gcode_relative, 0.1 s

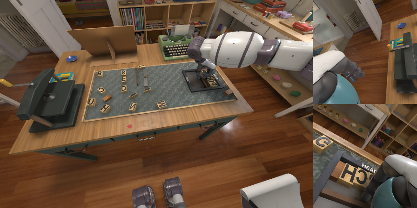R 706 -465 36, 0 0 -100, -19 -98 0, 7, tips 21 39 153, 23 79 155, 9 55 89. L 370 563 395, 0 0 -100, -88 -48 0, 119, tips 22 14 152, 30 -130 154, 6 -130 154. Base. Camera 220 -16 562, 53 -12 -84, -23 -97 0

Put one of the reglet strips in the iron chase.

T1 G91 G1 X1.4 Y2.5 Z6.8 A4.1 B-0.2 C0.0 S6.3
T1 M100 (middle) 0.4 -0.8 1.4
